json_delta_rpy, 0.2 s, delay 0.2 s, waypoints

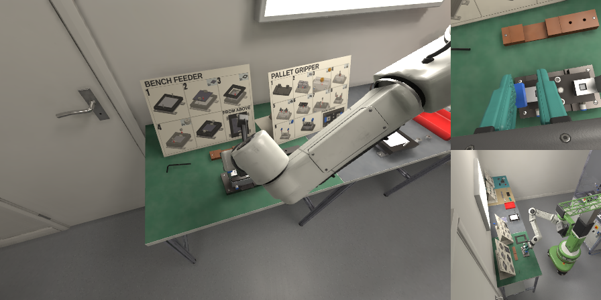R 797 30 148, 60 -5 -80, -9 -100 0, 27. Base. Head -22 50. Camera 514 167 569, 59 -23 -77, -37 -93 0

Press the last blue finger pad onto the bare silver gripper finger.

{"arm": {"position": {"x": -0.3, "y": -0.3, "z": -0.2}, "rotation": {"roll": 0.1, "pitch": -0.2, "yaw": 0.2}}, "base": {"forward": 5.3, "left": -50.0, "turn_left": 0.0}, "head": {"pan": -0.1, "tilt": -0.1}}
